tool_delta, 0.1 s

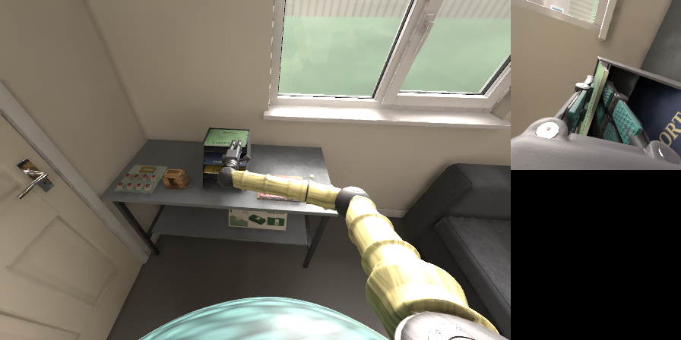R -95 591 819, 9 0 100, 0 100 0, 16. Base. Head -11 43. Camera 808, 0 68 73, 100 0 0

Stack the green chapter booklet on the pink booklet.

R500499500500500500484 B500500500
